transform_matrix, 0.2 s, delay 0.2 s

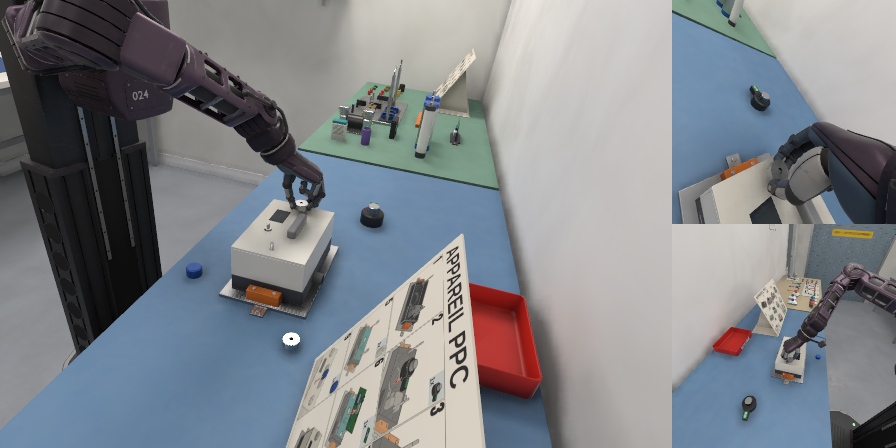R 491 -3 974, 0 0 -100, 76 65 0, 17, tips 12 23 104, 20 54 106, 5 52 105, -9 36 47, -18 35 43. Base. Camera 817 -650 1358, -31 81 -50, 90 42 11
matrix: -0.648 0.762 0.002 0.491 0.762 0.648 0.000 -0.003 -0.001 0.002 -1.000 0.974; gripper: 0.017; thumb: 0.012 0.023 0.104; index: 0.020 0.054 0.106; middle: 0.005 0.052 0.105; ring: -0.009 0.036 0.047; little: -0.018 0.035 0.043
base: 0.000 0.000 0.000

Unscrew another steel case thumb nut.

matrix: -0.646 0.764 -0.001 0.490 0.764 0.646 0.000 -0.002 0.001 -0.001 -1.000 0.973; gripper: 0.027; thumb: 0.012 0.017 0.104; index: 0.020 0.060 0.105; middle: 0.005 0.059 0.105
